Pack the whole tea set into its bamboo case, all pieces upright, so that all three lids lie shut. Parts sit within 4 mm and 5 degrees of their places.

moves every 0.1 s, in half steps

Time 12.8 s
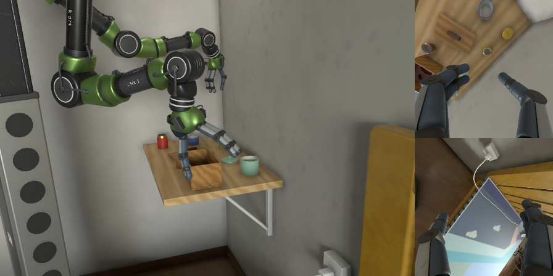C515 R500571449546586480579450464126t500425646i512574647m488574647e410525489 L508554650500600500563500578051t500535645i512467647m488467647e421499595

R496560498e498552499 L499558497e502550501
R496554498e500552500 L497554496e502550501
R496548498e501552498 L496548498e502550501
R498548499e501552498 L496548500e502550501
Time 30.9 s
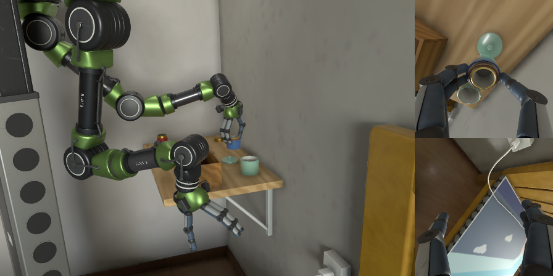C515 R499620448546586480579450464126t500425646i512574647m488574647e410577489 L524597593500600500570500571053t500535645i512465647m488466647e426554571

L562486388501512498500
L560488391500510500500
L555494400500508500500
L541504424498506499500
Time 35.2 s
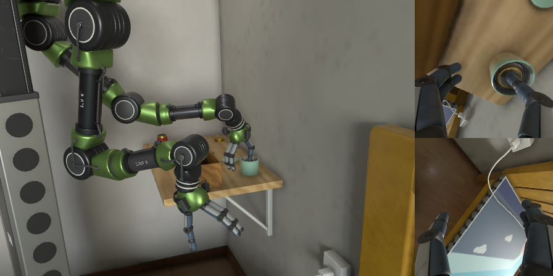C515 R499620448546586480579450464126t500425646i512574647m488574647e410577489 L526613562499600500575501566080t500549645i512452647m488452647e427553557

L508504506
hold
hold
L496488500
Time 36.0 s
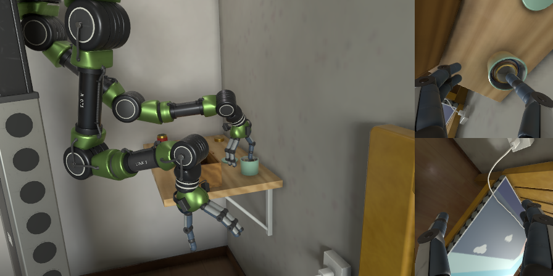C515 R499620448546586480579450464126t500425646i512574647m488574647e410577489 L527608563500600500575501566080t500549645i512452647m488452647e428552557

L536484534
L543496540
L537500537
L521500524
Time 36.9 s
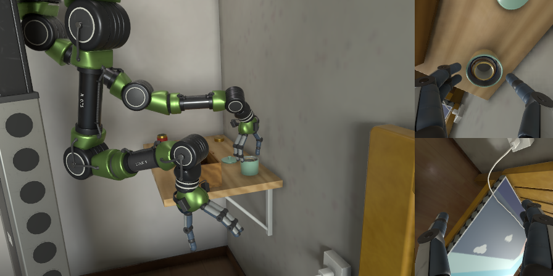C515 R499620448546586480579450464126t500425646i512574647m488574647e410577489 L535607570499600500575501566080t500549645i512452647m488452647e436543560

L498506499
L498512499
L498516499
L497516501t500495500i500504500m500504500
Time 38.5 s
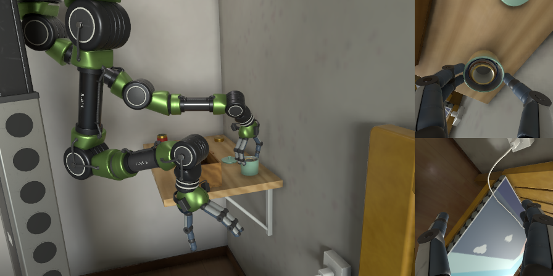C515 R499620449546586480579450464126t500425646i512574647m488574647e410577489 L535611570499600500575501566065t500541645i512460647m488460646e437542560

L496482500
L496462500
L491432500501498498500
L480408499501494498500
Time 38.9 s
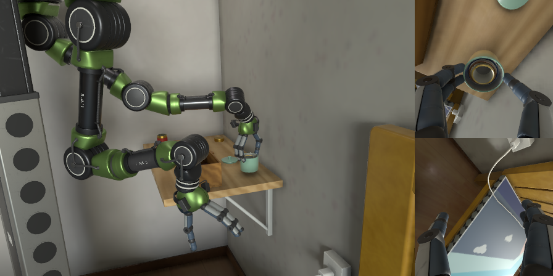C515 R500620449546586480579450464126t500425646i512574647m488574647e410577489 L535606570500600500575500566065t500541645i512460647m488460646e435543560

L455400495500488500500
L431402494500480500500
L404420494499472502500
L391436494500468500500
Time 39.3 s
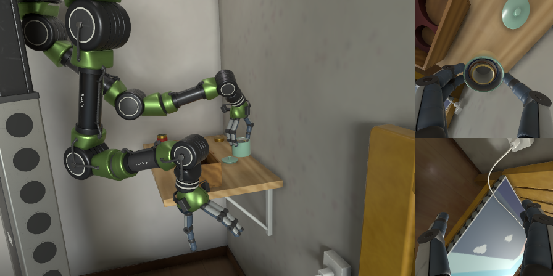C515 R499620448546586480579450464126t500425646i512574647m488574647e410577489 L525590570501600500568500573064t500541645i512460647m488460646e428552559

L380450493499464502500
L377460491499464502500
L374466492501462503500
L376472493501462503500
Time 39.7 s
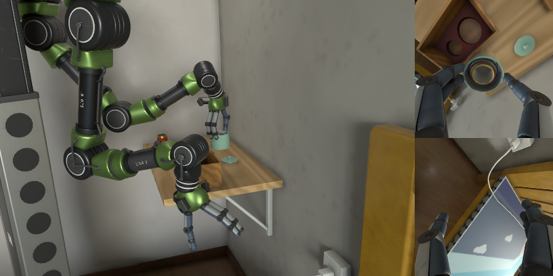C515 R499620448546586480579450464126t500425646i512574647m488574647e410577489 L505582568501600500551500586064t500541645i512460647m488460646e416562558

L385486493501466503500
L400502494499470502500
L428520495501478503500
L459528497
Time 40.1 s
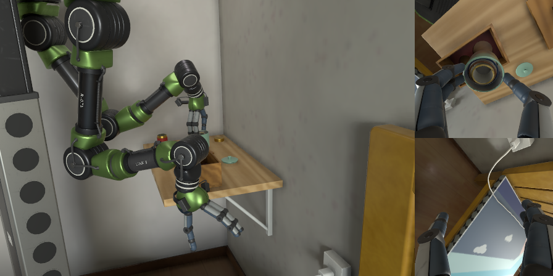C515 R499620448546586480579450464126t500425646i512574647m488574647e410577489 L487582567501600500534500594064t500541645i512460647m488460646e406569557

L482522500
L494512499500498500500
hold
hold
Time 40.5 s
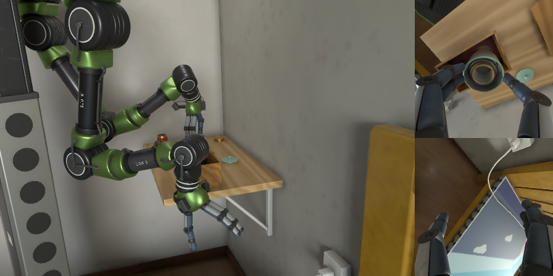C515 R500620449546586480579450464126t500425646i512574647m488574647e410577489 L485585567500600500532500595064t500541645i512460647m488460646e403570557

hold
L497512501499500502500
L499532502
L498558504
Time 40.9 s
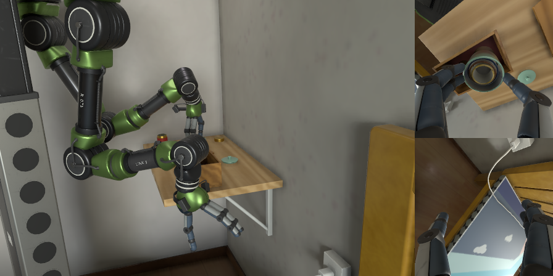C515 R499620448546586480579450464126t500425646i512574647m488574647e410577489 L486589567499600500532500595064t500541645i512460647m488460646e403570557

L499572502
L497572501
L496564500
L496552500
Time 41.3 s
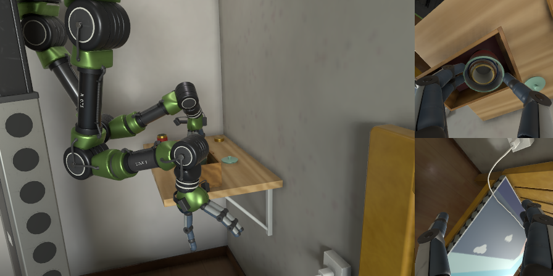C515 R499620449546586480579450464126t500425646i512574647m488574647e410577489 L486601567499600500532500595064t500541645i512460647m488460646e399572558

L497542501
L498536499
L498532499t500489499i500509499m500509499
L498524499t500496500i500503500m500503500
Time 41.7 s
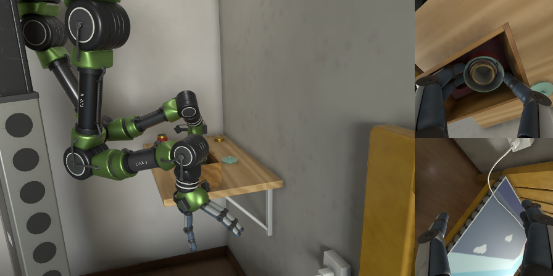C515 R499620448546586480579450464126t500425646i512574647m488574647e410577489 L486608567499600500532500595065t500542645i512460647m488460646e397573558

Lt500501500i500499500m500499500
L497502501t500502500i500498500m500498500
L496500500t500503500i500497500m500497500
Lt500504500i500496500m500496500
Li500497500m500497500
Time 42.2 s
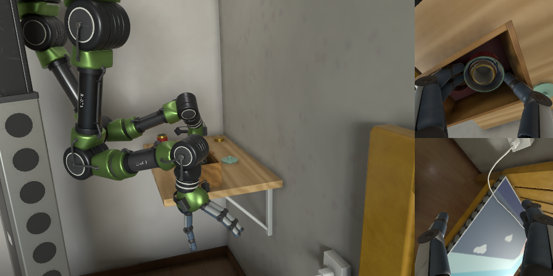C515 R499620448546586480579450464126t500425646i512574647m488574647e410577489 L486609567500600500532500595070t500544645i512457647m488456647e396573558

Lt500504500
Li500498500
hold
L497496501t500504499i500497500
L496482503t500505499
L496464503i500497500
L496444503i500497499
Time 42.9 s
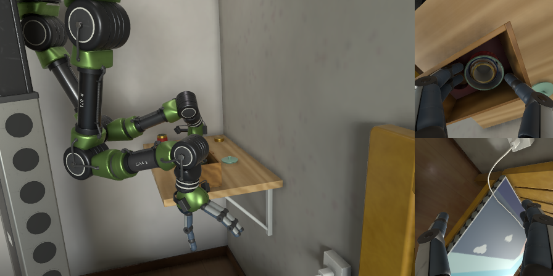C515 R499620448546586480579450464126t500425646i512574647m488574647e410577489 L486607567500600500532500595075t500547645i512456647m488455647e397573558

L496434503
L489430508501502498500t500499501
L479434519500506500500t500494501i500504500m500504500
L456452543500512500500t500488501i500509500m500505500
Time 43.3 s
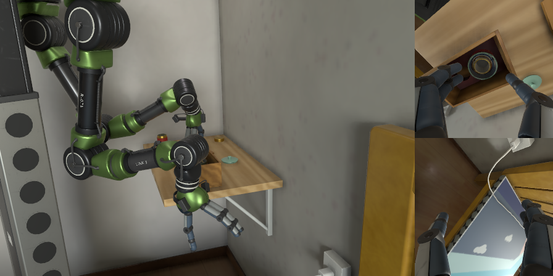C515 R499620449546586480579450464126t500425646i512574647m488574647e410577489 L484596568500600500533500594076t500548645i512454646m488455647e398572558

L434470567500518500500t500494500i500506500m500505500
L415488587500522500500t500495500i500505500m500505500
L408496597500526500500t500496500i500505500m500505500
L404502599500526500500t500497500i500502500m500501500
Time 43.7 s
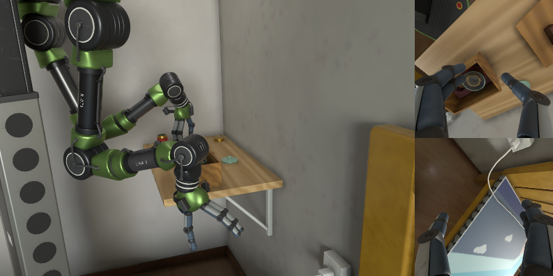C515 R499620449546586480579450464126t500425646i512574647m488574647e410577489 L472592582500600500544500590062t500540645i512461646m488461647e387576563

L404502599500526500500t500493500i500505500m500504500
L407502594502526501500t500498500i500501500m500502500
L414502589502524501500t500494500i500505500m500506500
L431502570502518501500t500502500i500500501m500501500
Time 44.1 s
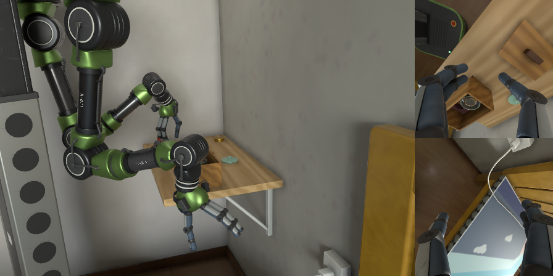C515 R499620449546586480579450464126t500425646i512574647m488574647e410577489 L456593598500600500558500581054t500535645i512464646m488464647e373579565

L449500551501512498500
L473500527501508498500i500499500
hold
hold
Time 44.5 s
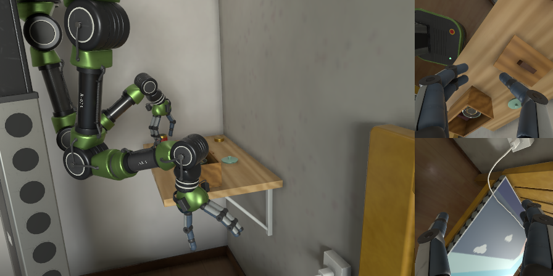C515 R499620449546586480579450464126t500425646i512574647m488574647e410577489 L450593605501600500563500578055t500537645i512465647m488465647e368580564

L498498499
hold
hold
B503506500
B509516500
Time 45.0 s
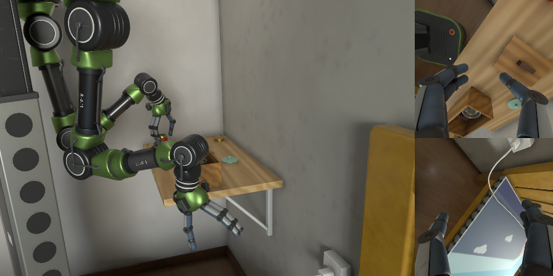C515 R499620450546586480579450464126t500425646i512574647m488574647e410577489 L449593606500600500563500578055t500537645i512465647m488465647e368580565

B517528499
B523539499
B528548499
B531554499
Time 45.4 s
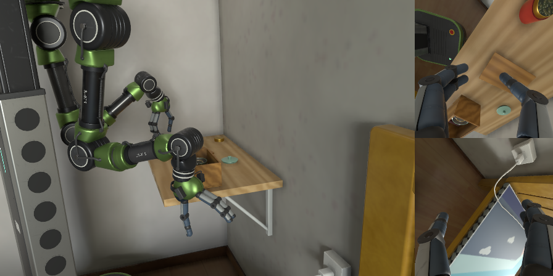C515 R495620469546586480579450464126t500425646i512574647m488574647e406577506 L446593626501600500563500578055t500537645i512465647m488465647e365580582

B533556499
B532556499
B531554499
B528549499
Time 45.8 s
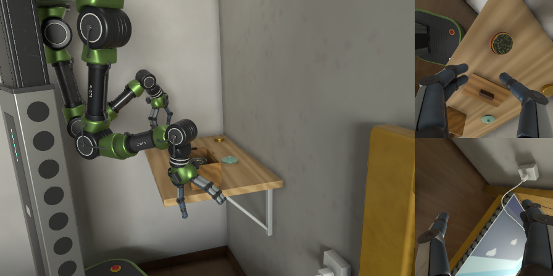C515 R490620495546586479578450464126t500425646i512574647m488574647e401577532 L441593652501600500563500577055t500537645i512465647m488465647e360580608

B524542499
B518532499
B512521500
hold
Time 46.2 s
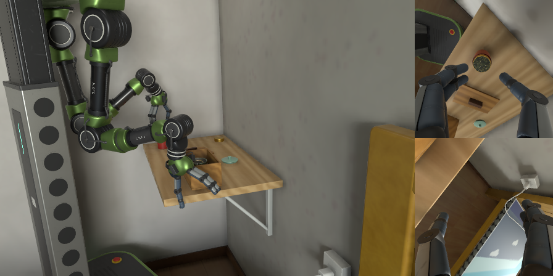C515 R487620509546586479578449464126t500425646i512574647m488574647e398577549 L438593666501600499563500577055t500537645i512465647m488465647e357580624

hold
hold
L500512496 B501501500
L498530499502500501500
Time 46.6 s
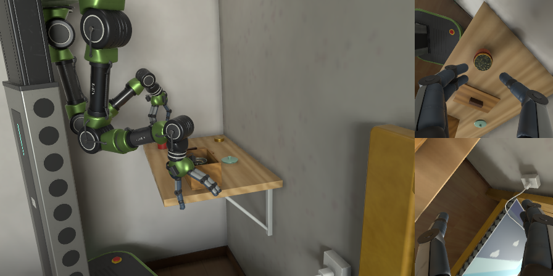C515 R487620508546586480578450464126t500425646i512574647m488574647e398577549 L439594664501600500564500577055t500537645i512465647m488465647e357580625

L496548498
L496554494500498500500
L497550489
L497542492
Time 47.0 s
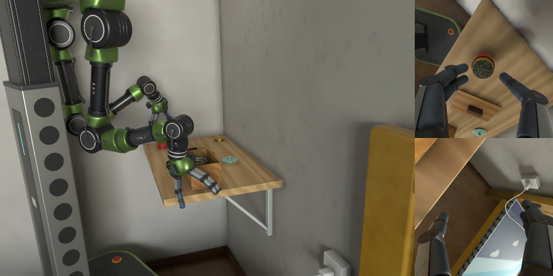C515 R487620509546586479578450464126t500425646i512574647m488574647e398577549 L439603664500600500563500578055t500537645i512465646m488465647e353580624

L497536496500500500500
L498530499t500496500i500504500m500504500
L498520499t500495500i500505500m500505500
L498510499
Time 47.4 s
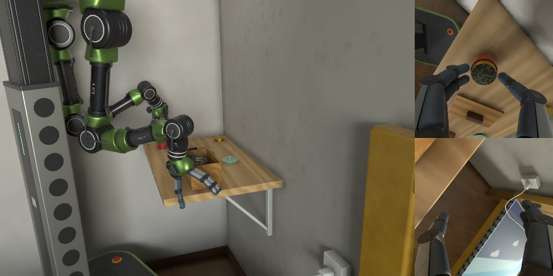C515 R487620509546586479578450464126t500425646i512574647m488574647e398577549 L438608664500600500563500578049t500534645i512468647m488468647e351580623

Lt500495500i500505500m500505500
L498500499t500495500i500505500m500505500
Lt500495500i500505500m500505500
Lt500501500i500501500m500505500
Lt500499500m500501500
Lt500495499i500504499m500503499
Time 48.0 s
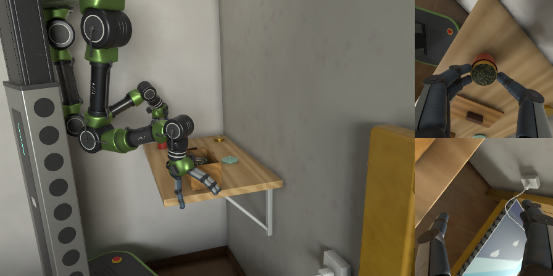C515 R487620509546586479578450464126t500425646i512574647m488574647e398577549 L438608664500600500563500578042t500531646i512471647m488473647e350580623

Lt500491498i500506499m500504499
Lt500490497i500507498m500506498
Lt500491498
Li500508498m500507498
hold
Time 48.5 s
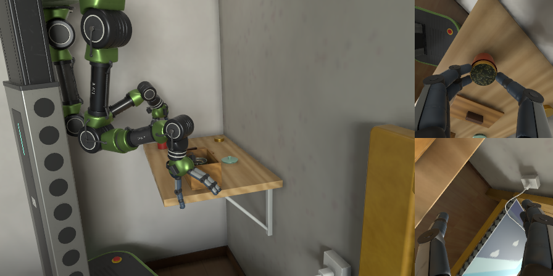C515 R487620509546586479578450464126t500425646i512574647m488574647e398577549 L438608664500600500563500578040t500529645i512471646m488473646e350580623

L498490499
L498474499
L503450490
L512430472
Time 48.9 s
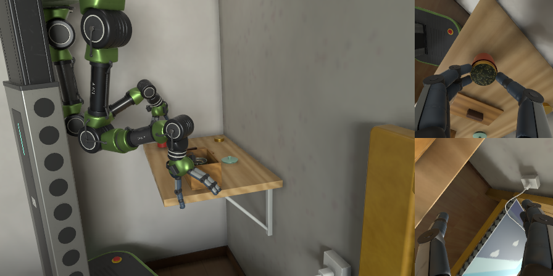C515 R487620509546586479578450464126t500425646i512574647m488574647e398577549 L438604663500600500563500578040t500529645i512471646m488473646e352580623

L523426447
L535436419
L545454399
L549468386
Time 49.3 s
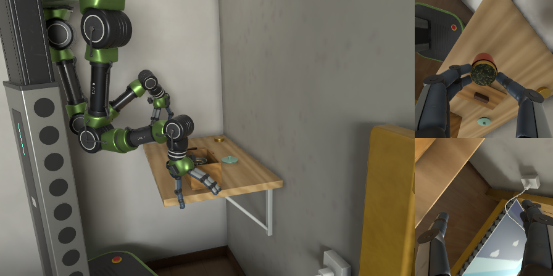C515 R487620509546586479578450464126t500425646i512574647m488574647e398577549 L444593652500600501563499578040t500529645i512471646m488473646e359580624

L551476382
L551478382
L551478382
L551478382
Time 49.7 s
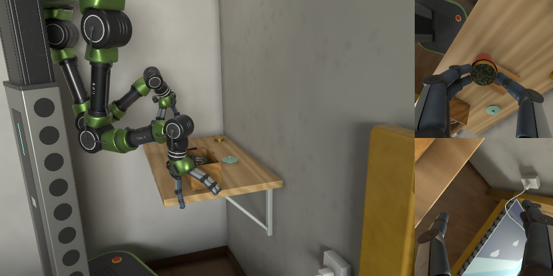C515 R487620509546586479578450464126t500425646i512574647m488574647e398577549 L453589631500600501563499578040t500529645i512471646m488473646e368578621

L551480382
L551480382
L551480382
L551478382
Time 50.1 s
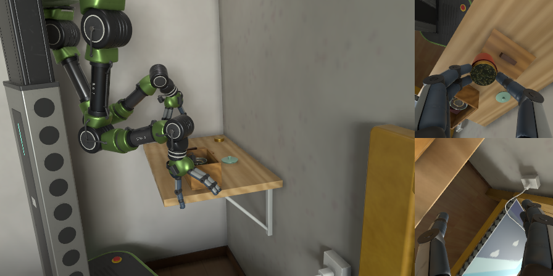C515 R487620509546586479578450464126t500425646i512574647m488574647e398577549 L463586611500600501563500578040t500529645i512471646m488473646e380575615

L550478384
L550478384
L548478383
L548478383
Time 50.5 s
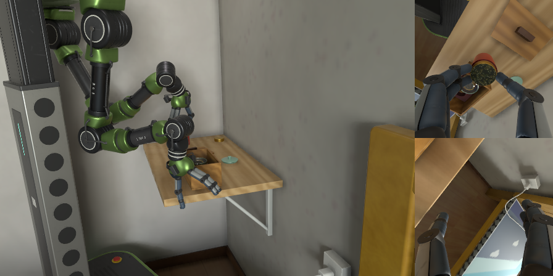C515 R487620508546586479578450464126t500425646i512574647m488574647e398577549 L472583591500600501563500578040t500529645i512471646m488473646e391569605

L548478383
L550478384
L551478382
L550478384
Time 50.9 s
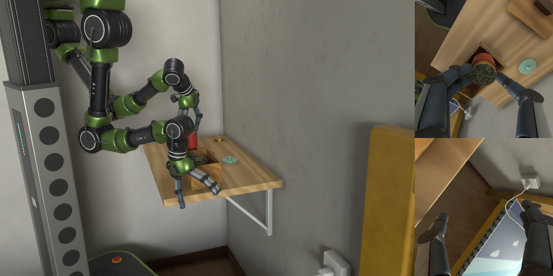C515 R487620508546586479578450464126t500425646i512574647m488574647e398577549 L481580570499600501563500578040t500529645i512471646m488473646e401559594

L548488388
L543502398
L535518419
L521528450
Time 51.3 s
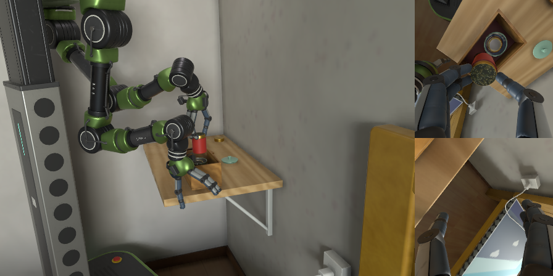C515 R487620508546586479578450464126t500425646i512574647m488574647e398577549 L490579552499600501563500578040t500529645i512471646m488473646e409547583

L508528475
hold
L498506499
hold
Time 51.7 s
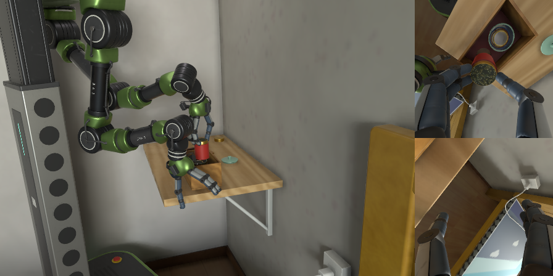C515 R487620509546586479578450464126t500425646i512574647m488574647e398577549 L491583549500600500563500578040t500529645i512471646m488473646e410546582

hold
L497514501498498499500
L498532504497498501500
L501556507489498508500
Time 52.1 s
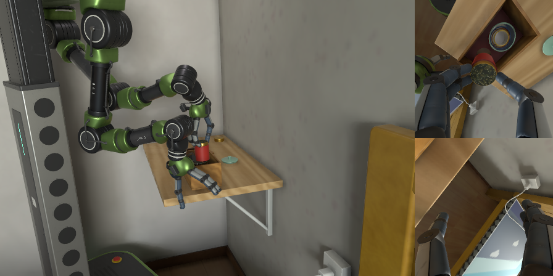C515 R487620508546586480578450464126t500425646i512574647m488574647e398577549 L491586549500600500562500578040t500529645i512471646m488473646e410546582

L504568509481500515500
L506566510478500516500
L504554509479500514500
L502536505
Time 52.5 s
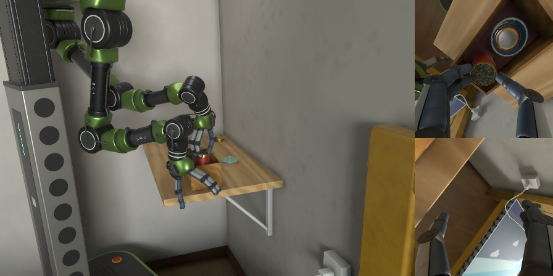C515 R488620509546586479578450464126t500425646i512574647m488574647e398577549 L492597550491599489562514578040t500529645i512471646m488473646e412547586

L500526504
L500516504
L502510505
L502506505504500497500
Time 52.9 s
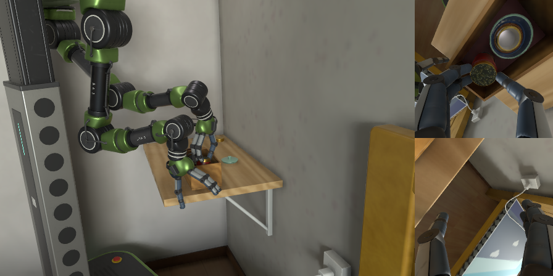C515 R487620508546586480578450464126t500425646i512574647m488574647e398577549 L493601551490598486561517577040t500529645i512471646m488473646e412547587

L499502502507500495500
L495502497512500490500
L490504493515500488500
L489506490515500488500
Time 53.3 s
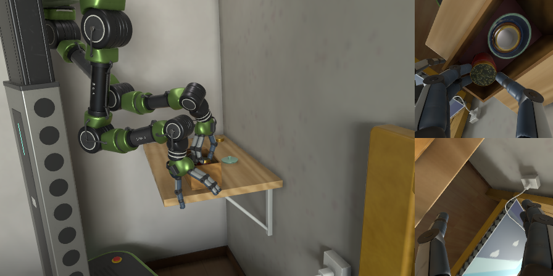C515 R487620508546586479578450464126t500425646i512574647m488574647e398577549 L493602551494599492562510578040t500529645i512471646m488473646e411547586

L488508489515500488500
L489512490512500490500
L492516494508500493500
L494516495
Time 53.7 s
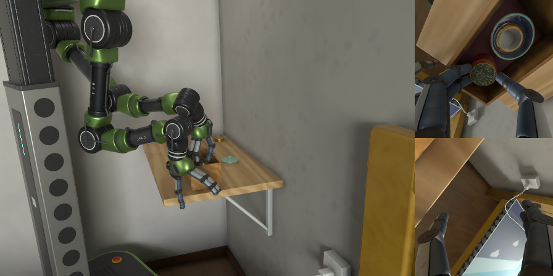C515 R487620508546586479578450464126t500425646i512574647m488574647e398577549 L491604549500600499562501578040t500529645i512471646m488473646e408548583

L496516498t500494499i500506499m500505499
L498512499t500498500i500502500m500502500
L497508501t500501500i500499500m500499500
L499504502t500502500i500498500m500497500
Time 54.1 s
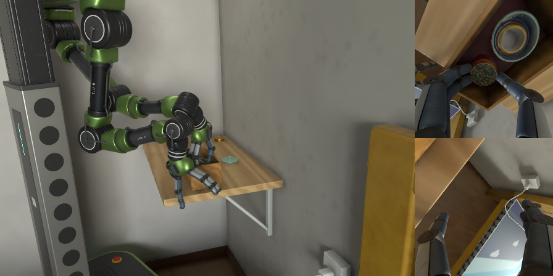C515 R487620509546586479578450464126t500425646i512574647m488574647e398577549 L491606549500600500562500578041t500530645i512471647m488473646e408548583

Lt500503500i500496500m500496500
Lt500503500i500496500m500496500
Lm500496500
L498500499m500496500
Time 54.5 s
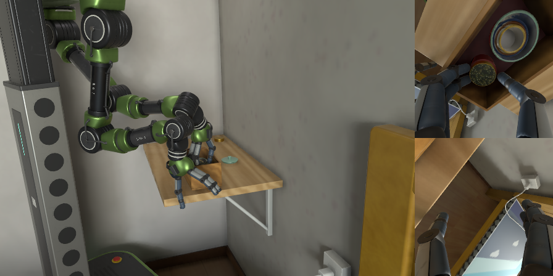C515 R487620509546586479578450464126t500425646i512574647m488574647e398577549 L491607550500600499562500578048t500534645i512467646m488470646e408549584

Lm500496500
Li500498500m500496500
L496496498m500495501
L496482498
L496464498502500501500
L498444499m500496500
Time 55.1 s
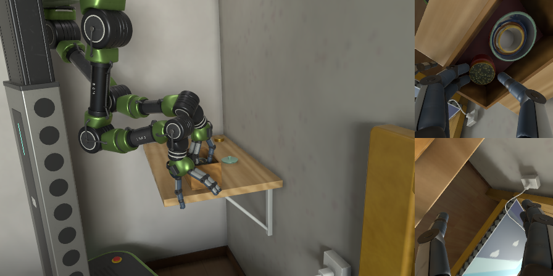C515 R488620508546586479578450464126t500425646i512574647m488574647e398577549 L491605549500600500562500578050t500534645i512466646m488468647e408549583

L502434505i500501500
L510438528500502500500i500501500m500500499
L524450555500506500500t500496500i500504500m500504500
L537472586500512500500t500488500i500512500m500512500
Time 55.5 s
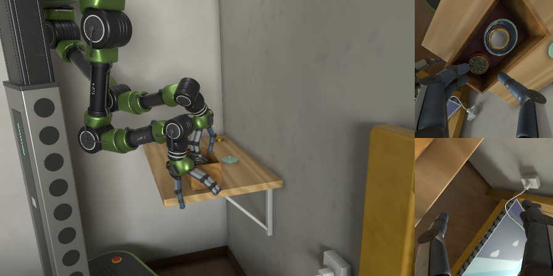C515 R487620508546586480578450464126t500425646i512574647m488574647e398577549 L493594553500600500563500577050t500533645i512467646m488466646e409548585

L548488608500516500500
L554500619500518500500t500490500i500511500m500512500
L556504623500518500500i500505500m500505500
L556506623501516498500t500499500i500501500m500501500
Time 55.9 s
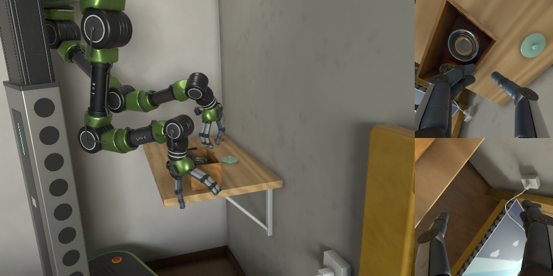C515 R487620509546586480578450464126t500425646i512574647m488574647e398577549 L503593572499600500571501571025t500521645i512479647m488479647e412551595

L556506623501516498500t500496499i500503499m500502499
L554510622501516498500t500499500i500502500m500502500
L554518619501516498500t500497499m500503499
L546538604501514498500t500495498i500504499m500504499
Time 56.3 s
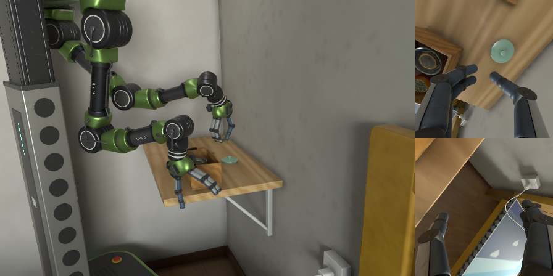C515 R487620509546586480578450464126t500425646i512574647m488574647e398577549 L513595594499600500577500563022t500519645i512481646m488480646e416550605

L535560581501512498500t500501500i500500501m500501500
L521564551m500500501
L510554525i500498501
L501532507t500502501
